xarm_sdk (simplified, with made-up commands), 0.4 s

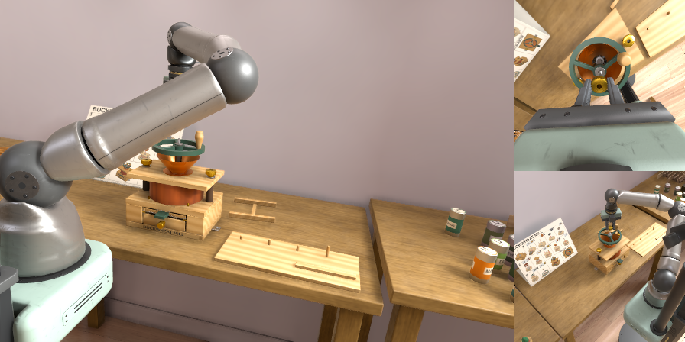R 478 -76 304, 0 0 -100, -58 -81 -1, 28. Base. Camera -475 -470 499, 94 16 -30, 20 -98 10
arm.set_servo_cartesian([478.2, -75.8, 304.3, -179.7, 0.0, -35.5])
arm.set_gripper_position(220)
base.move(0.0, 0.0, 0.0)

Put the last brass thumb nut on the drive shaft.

arm.set_servo_cartesian([478.7, -78.2, 283.9, -179.7, 0.1, -25.4])
arm.set_gripper_position(11)
